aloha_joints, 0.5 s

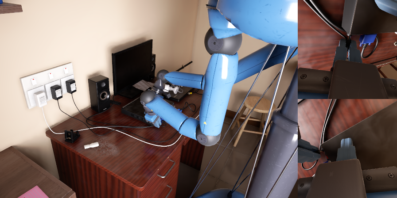R joints -42 41 46 24 -74 -63, 493 273 53, -9 45 -89, 98 20 0, 0. L joints 23 -8 111 26 -100 11, 406 250 24, 21 -39 -90, 44 -78 44, 8. Torso joints 636. Base. Camera -454 731 708, 79 -39 -48, -42 -90 3
[0.407, -0.135, 1.940, 0.460, -1.744, 0.200, 0.09, -0.731, 0.724, 0.800, 0.421, -1.294, -1.108, 0.00, 0.636, 0.000, 0.000, 0.000]

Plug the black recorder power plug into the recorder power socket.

[0.401, -0.130, 1.933, 0.460, -1.734, 0.203, 0.00, -0.731, 0.733, 0.762, 0.421, -1.272, -1.117, 0.00, 0.636, 0.000, 0.000, 0.000]
